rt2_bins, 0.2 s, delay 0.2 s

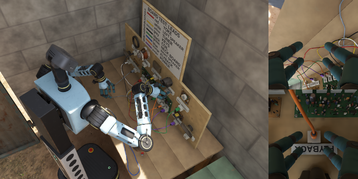R 542 -309 253, 79 -29 -55, 34 94 0, 40, tips 18 -28 131, 19 29 131, -19 29 131, -19 -30 130. L 348 4 151, 12 -32 -94, 94 34 0, 41, tips 18 29 131, 19 -28 131, -19 -28 131, -19 28 131. Base. Camera -274 -786 1318, 49 44 -75, 67 -74 0

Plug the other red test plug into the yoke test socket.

0 125 129 129 128 128 128 164 128 128 128 128 128 128 128 128 128 128 128 128 128 128 128 128 128 128 155 128 128 128 128 128 128 128 128 128 128 128 128 128 128 128
